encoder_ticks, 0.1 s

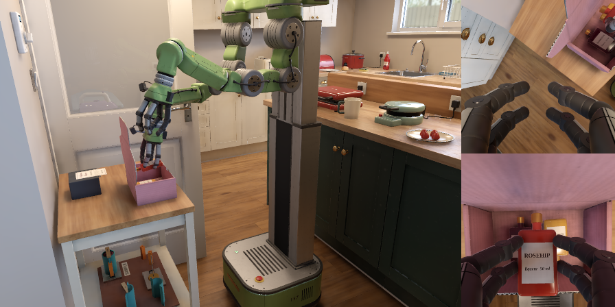R joints -28 14 50 29 21 -95 148, 601 45 921, 25 -1 -97, 0 -100 1, 35, tips 19 -25 145, 18 26 145, -18 30 146, -18 -32 146. L joints 6 -3 82 40 41 -120 68, 622 261 1110, 37 5 -93, -77 -54 -34, 21, tips 19 19 146, 18 -19 147, -18 -19 147, -18 19 147. Torso joints 806. Base. Camera 836 1347 1394, -39 -86 -33, -91 42 -3
1728,2206,2618,2373,2291,962,3728,35,19,-25,145,18,26,145,-18,30,146,-18,-32,146,2121,2015,2979,2509,2510,682,2817,21,19,19,146,18,-19,147,-18,-19,147,-18,19,147,806,0,0,2048

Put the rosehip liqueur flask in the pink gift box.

1728,2205,2611,2374,2289,976,3723,20,19,-20,143,18,15,142,-18,15,142,-18,-14,142,2121,2013,2980,2509,2511,681,2818,22,19,19,146,18,-19,147,-18,-19,147,-18,19,147,806,0,0,2048
